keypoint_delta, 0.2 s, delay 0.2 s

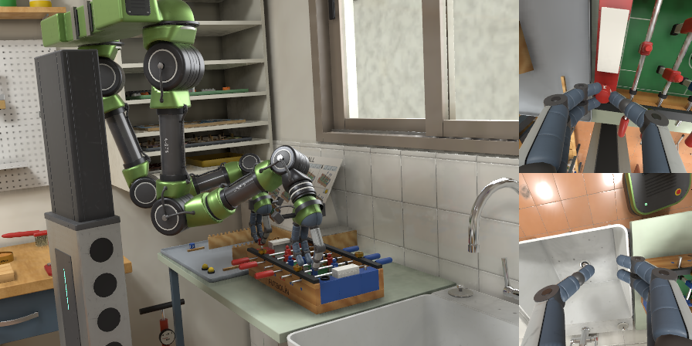R 91 392 1311, 0 100 0, -40 0 91, 31, tips 0 -24 145, 12 24 146, -12 24 146. L -25 462 1837, -5 100 6, 46 7 -89, 9, tips 0 13 144, 12 -14 146, -12 -13 146. Base. Camera 589, -1 13 99, 100 7 0

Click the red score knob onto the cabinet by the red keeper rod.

R500500500502500496498500504t500500500i500500500m500499500 L499505500496500509504502492t500473485i500523489m500526487 B500500500
